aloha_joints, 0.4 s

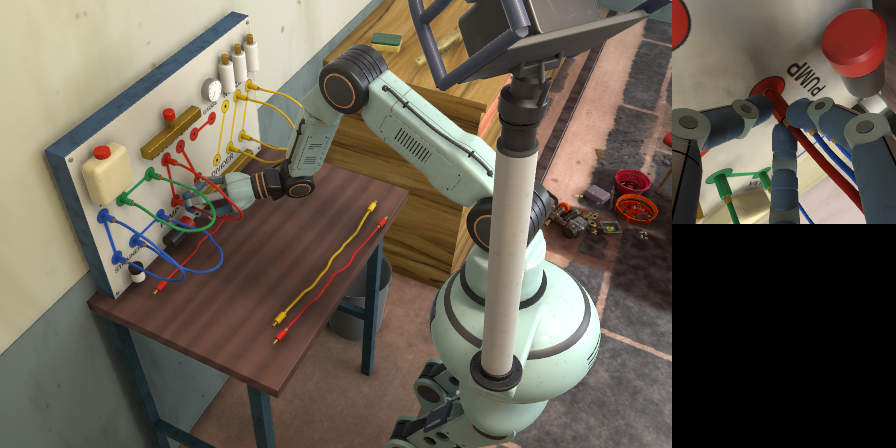R joints 8 52 102 -49 -68 -92, 661 77 940, 79 59 -17, -61 73 -30, 9, tips 0 -17 147, 9 6 146, -8 5 145. Torso joints 289. Base. Camera -132 911 1948, 32 -64 -70, -89 -45 1
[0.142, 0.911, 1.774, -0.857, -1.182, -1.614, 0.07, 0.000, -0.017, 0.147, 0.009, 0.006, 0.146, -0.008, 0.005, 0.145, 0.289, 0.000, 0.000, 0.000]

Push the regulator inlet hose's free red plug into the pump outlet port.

[0.136, 0.924, 1.731, -0.852, -1.158, -1.593, 0.00, 0.000, -0.017, 0.147, 0.000, 0.000, 0.141, 0.001, 0.001, 0.140, 0.289, 0.000, 0.000, 0.000]
